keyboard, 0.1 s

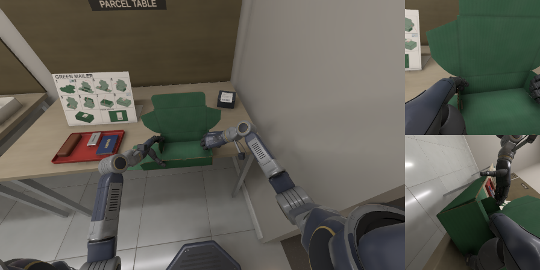R 33 599 466, -20 89 40, -97 -12 -22, 12, tips 12 31 123, 20 58 123, 4 57 123, -12 58 121, -27 62 110. L -183 559 410, 61 76 22, 22 10 -97, 96, tips 16 27 114, 21 -119 116, 3 -120 117, -14 -121 113, -28 -116 94. Base. Head -6 47. Camera 1449, 0 73 68, 100 0 0

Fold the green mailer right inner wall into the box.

R> a1 l2 z9 thumb 1 -3 0 index 0 5 1 middle 0 3 0 ring 0 4 0 little 0 3 0 L> r1 middle 0 0 -1
